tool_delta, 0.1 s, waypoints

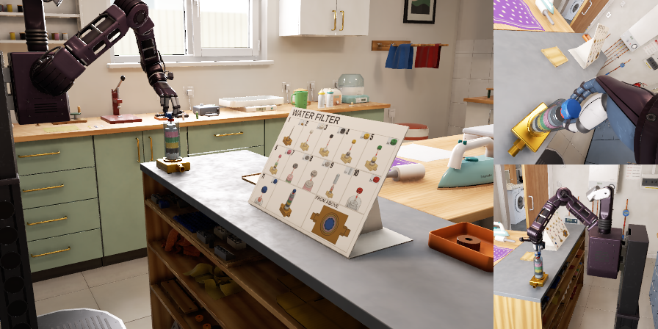R -274 214 1634, 0 100 -1, 66 -1 -75, 37, tips 11 14 105, 20 63 105, 6 63 105, -9 36 47, -18 35 42. Base. Camera 419, 0 24 97, 100 1 0

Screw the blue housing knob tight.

R500499500500500500509t501494500i500507500m500504500r500499504l500499503 B500501500
